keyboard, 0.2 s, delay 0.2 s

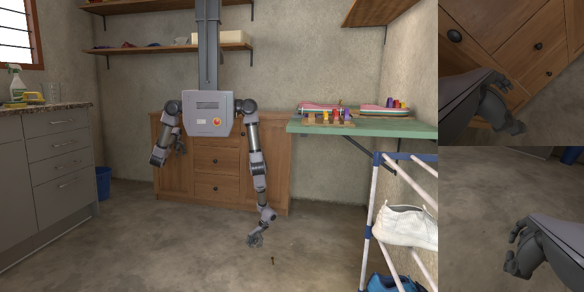R 217 988 1582, 6 92 -39, -91 21 36, 6, tips 16 31 108, 22 62 109, 5 44 75, -11 40 66, -27 37 60. L -300 543 2147, 0 100 0, -45 0 -89, 74, tips 15 -2 125, 25 -91 126, 5 -91 125, -11 -40 66, -27 -38 59. Base. Camera 1049, 0 22 98, 100 0 0

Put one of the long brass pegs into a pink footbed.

B -8 -41 -0.3
